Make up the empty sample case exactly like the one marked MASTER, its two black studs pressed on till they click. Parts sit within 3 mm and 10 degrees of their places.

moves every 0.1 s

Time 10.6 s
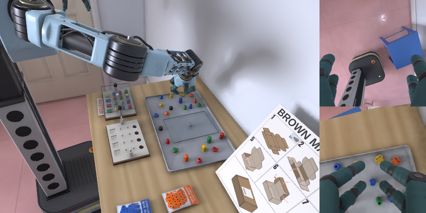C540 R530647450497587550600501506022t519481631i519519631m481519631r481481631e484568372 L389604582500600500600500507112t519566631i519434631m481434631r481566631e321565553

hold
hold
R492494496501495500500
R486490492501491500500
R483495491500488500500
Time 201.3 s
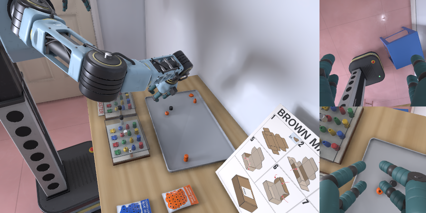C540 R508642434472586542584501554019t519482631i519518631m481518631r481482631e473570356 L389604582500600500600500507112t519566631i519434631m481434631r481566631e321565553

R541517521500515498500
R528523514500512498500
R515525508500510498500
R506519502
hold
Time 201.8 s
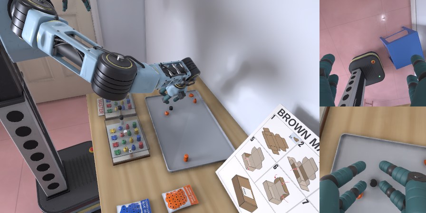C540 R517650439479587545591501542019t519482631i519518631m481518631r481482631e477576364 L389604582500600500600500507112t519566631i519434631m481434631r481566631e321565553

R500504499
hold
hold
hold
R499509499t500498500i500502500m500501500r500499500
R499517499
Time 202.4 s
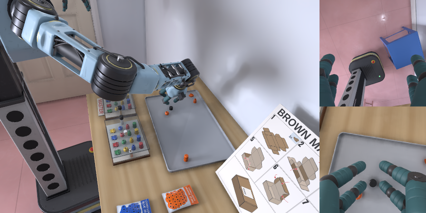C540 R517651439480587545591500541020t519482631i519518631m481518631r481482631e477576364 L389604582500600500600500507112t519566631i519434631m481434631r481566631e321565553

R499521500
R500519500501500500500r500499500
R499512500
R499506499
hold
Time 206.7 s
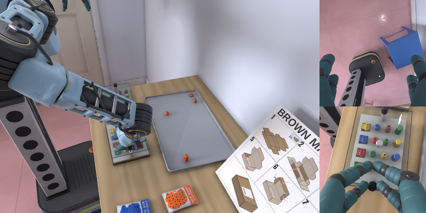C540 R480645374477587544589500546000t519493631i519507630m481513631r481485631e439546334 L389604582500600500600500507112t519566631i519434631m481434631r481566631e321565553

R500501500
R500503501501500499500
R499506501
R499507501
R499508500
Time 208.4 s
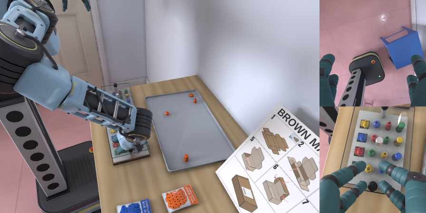C540 R480648374477586545589499546018t519483631i519517631m481518631r481483631e440547334 L389604582500600500600500507112t519566631i519434631m481434631r481566631e321565553

R499500500
R499496500
R499490500
R500487500498503500500
R500488501496508499500
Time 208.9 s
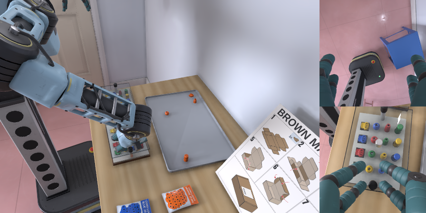C540 R480646374478587545589500545020t519482631i519518631m481518631r481482631e439546334 L389604582500600500600500507112t519566631i519434631m481434631r481566631e321565553

R500492502494514498500
R500496502493518497500
R501498502492521497500
R501499502492521497500
R501500502491522498500
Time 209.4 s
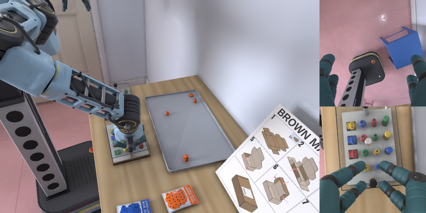C540 R481644375493592538598500519020t519482631i519518631m481518631r481482631e435540334 L389604582500600500600500507112t519566631i519434631m481434631r481566631e321565553

R501500502491522499500
R502500502491522499500
R502500502491521500500
R503500502491521500500
R503500502491522500500e507493504
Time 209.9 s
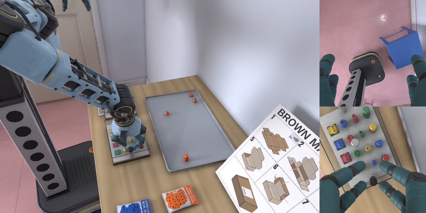C540 R482645375503597526599500488020t519482631i519518631m481518631r481482631e436535336 L389604582500600500600500507112t519566631i519434631m481434631r481566631e321565553

R502500501493518500500
R501500501496512500500
hold
R500500500
hold
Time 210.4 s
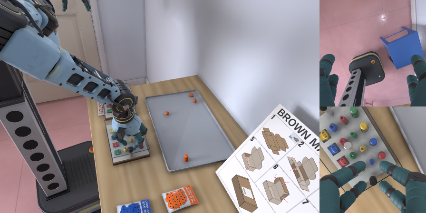C540 R482645375506598520597499474020t519482631i519518631m481518631r481482631e437534336 L389604582500600500600500507112t519566631i519434631m481434631r481566631e321565553

hold
R501500500497507501500t500505500i500495500m500495500r500505500
R502500500494514502500
R502500500492519503500t500505500i500495500m500495500r500505500
R503500500492521504500t500505500i500495500m500495500r500505500
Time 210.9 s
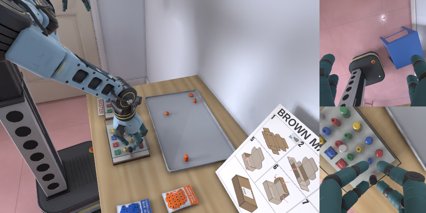C540 R483645375506599513592500460010t519487631i519513631m481513631r481487631e439534337 L389604582500600500600500507112t519566631i519434631m481434631r481566631e321565553

R503501499492521504500t500505500i500495500m500495500r500505500
R503501499492521505500t500505500i500495500m500495500r500505500
R503500498492520505500t500506500i500495500m500495500r500505500
R503499498493518504500i500495500m500495500r500505500
R502498499496513503500t500503499i500496499m500496499r500503499
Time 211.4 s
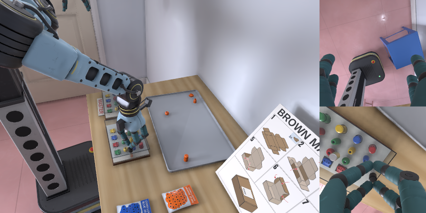C540 R484645374501600501576500435000t519494632i519508632m481507632r481493631e442537337 L389604582500600500600500507112t519566631i519434631m481434631r481566631e321565553

Rt500511494i500484492m500484492r500515492
Rt500506497i500491496m500492496r500508496
Rt500504499i500494498m500495498r500505498
Rt500503499
Rr500504498
R499502499t500503498i500494497m500495498
R499507499
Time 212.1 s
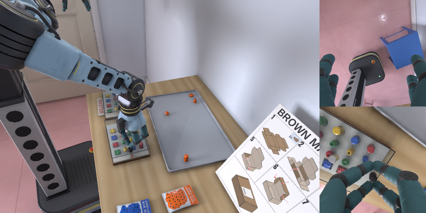C540 R484645374500600500574500432000t519495631i519507631m481506631r481493631e443538337 L389604582500600500600500507112t519566631i519434631m481434631r481566631e321565553

R499510499i500495497m500496498
R500510500t500503499
R500510500
R499510500
R499510499t500502499
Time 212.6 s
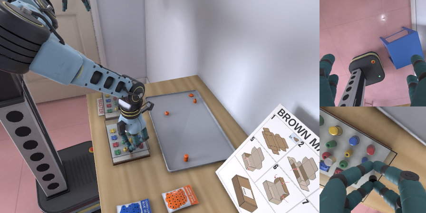C540 R485648374500600500574500432000t519494631i519507631m481507631r481494630e445540337 L389604582500600500600500507112t519566631i519434631m481434631r481566631e321565553

hold
R500506499
R500503499i500496498
R500499499
R500497499
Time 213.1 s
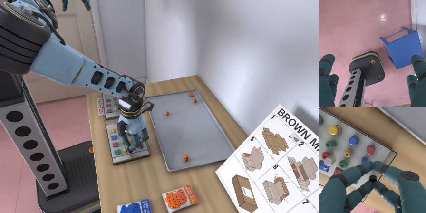C540 R484648374500600500574500433000t519494631i519507631m481507630r481494630e445540337 L389604582500600500600500507112t519566631i519434631m481434631r481566631e321565553

R500496499
Rr500504499
hold
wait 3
Rt500498499i500501499m500500499r500499499
Rt500490500i500508500m500508500r500492500
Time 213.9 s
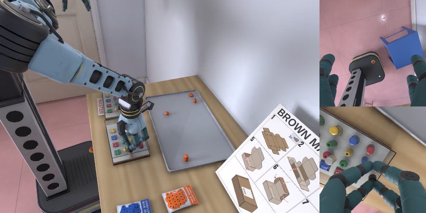C540 R485647374500600500574500432000t519494631i519507631m481506631r481493631e444539337 L389604582500600500600500507112t519566631i519434631m481434631r481566631e321565553

Rt500486500i500513500m500513500r500487500
Ri500512501
hold
Ri500503500
R499503500r500499500
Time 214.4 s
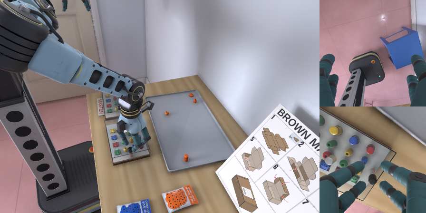C540 R485647374500600500574500432024t519480631i519520631m481519631r481481631e444539337 L389604582500600500600500507112t519566631i519434631m481434631r481566631e321565553

R499507500t500501500i500499500
R499509500
R500508500m500499500r500501500
R500505499i500499500
hold
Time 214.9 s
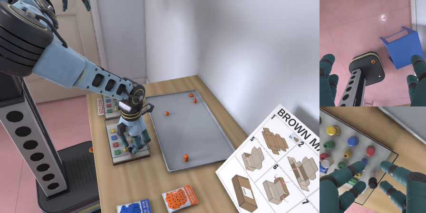C540 R485650374500600500574500432022t519481631i519519631m481519631r481481631e446541337 L389604582500600500600500507112t519566631i519434631m481434631r481566631e321565553

hold
hold
Rt500504500i500495500m500496500r500504500
hold
Rt500504500i500495500m500496500
Rt500504500i500495500m500496500r500504500
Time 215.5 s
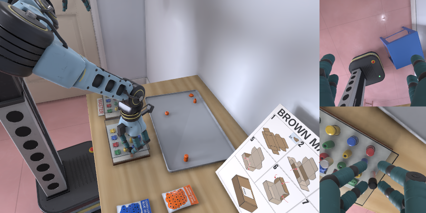C540 R485650374500600500574500432014t519485631i519515631m481515631r481484631e446541337 L389604582500600500600500507112t519566631i519434631m481434631r481566631e321565553

Rt500504500i500495500m500496500r500504500
Rt500504500i500495500m500501500r500499500
Rt500504500i500495500m500501500
Rt500504500i500495500
Rt500504500i500495500
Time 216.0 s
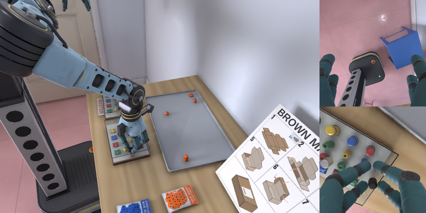C540 R485650374500600500574500432002t519490631i519508631m481515631r481484631e446541337 L389604582500600500600500507112t519566631i519434631m481434631r481566631e321565553

Rt500504500
Ri500499500m500499500
Rt500502499i500496498m500495499r500504499
Rt500503500i500498499m500495500r500504500
R500498500m500499500r500504500
R499496500t500502499i500495498m500497499r500502499
Ri500495498
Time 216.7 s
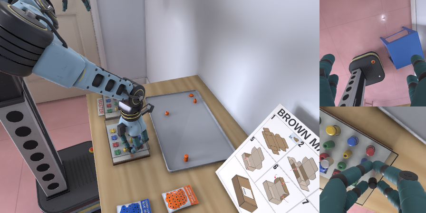C540 R485650374500600500574500432000t519494632i519507632m481514632r481485631e445541337 L389604582500600500600500507112t519566631i519434631m481434631r481566631e321565553

hold
Rt500503499i500495498m500496498r500502499
Ri500495498
Rm500497499
hold
Rt500501499i500496498r500501500
Rt500496500i500503500m500501500r500499501
Rt500491500i500510500m500504500r500496501
Rt500490500i500512500m500505500r500496501
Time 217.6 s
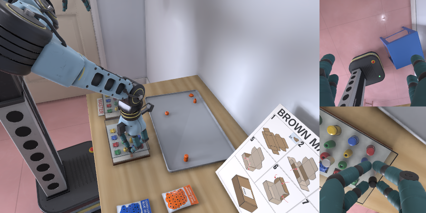C540 R484649374500600500574500433003t519489631i519509631m481514631r481485631e445540337 L389604582500600500600500507112t519566631i519434631m481434631r481566631e321565553

hold
hold
hold
hold
R500496500
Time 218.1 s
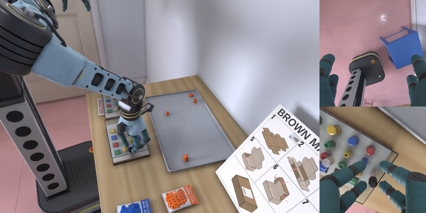C540 R484649374500600500574500432020t519482631i519518631m481518631r481483631e445540337 L389604582500600500600500507112t519566631i519434631m481434631r481566631e321565553

R500490500
R498483506
R494478518
R492481523
R493488517
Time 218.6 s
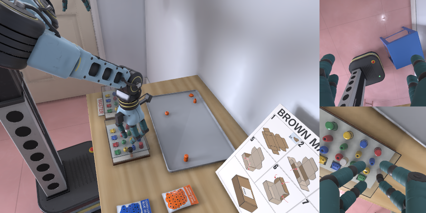C540 R483642380501600500574500433020t519482631i519518631m481518631r481483631e443538337 L389604582500600500600500507112t519566631i519434631m481434631r481566631e321565553

hold
hold
hold
hold
R493498521t500505500i500494500m500496500r500505500
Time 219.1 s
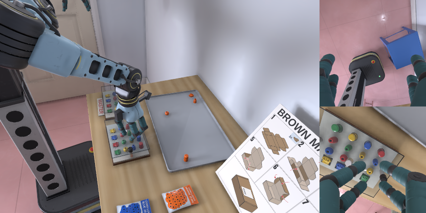C540 R482642381500600500574500432020t519482631i519518631m481518631r481483631e443538337 L389604582500600500600500507112t519566631i519434631m481434631r481566631e321565553

R487498541
R482498556t500505500i500494500m500496500r500506500
R480499560t500505500i500494500m500496500r500506500
R481501558t500505500i500494500m500496500r500505500
R483503553t500505500i500494500m500496500r500506500
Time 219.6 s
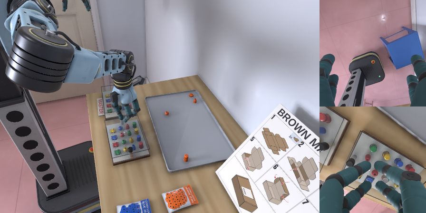C540 R475642404500600500574500433002t519491631i519509631m481512631r481491631e453551338 L389604582500600500600500507112t519566631i519434631m481434631r481566631e321565553

R486508542t500505500i500494500m500496501r500506500
R489511530t500505500m500496501
R493509517m500495500
Rt500502499i500496498m500498499r500503499
Rt500504498i500493497m500495498r500505498
